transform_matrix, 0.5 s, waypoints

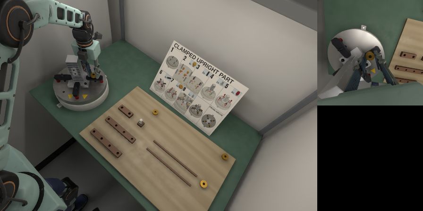R 520 287 137, 0 0 -100, 46 -89 0, 28. Base. Camera 203 -291 821, 48 27 -83, 64 -76 12
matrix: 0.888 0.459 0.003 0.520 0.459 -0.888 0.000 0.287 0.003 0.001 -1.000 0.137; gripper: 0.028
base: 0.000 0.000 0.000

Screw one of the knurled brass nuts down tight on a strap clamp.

matrix: 0.839 -0.544 0.002 0.520 -0.544 -0.839 -0.001 0.288 0.002 0.000 -1.000 0.139; gripper: 0.019
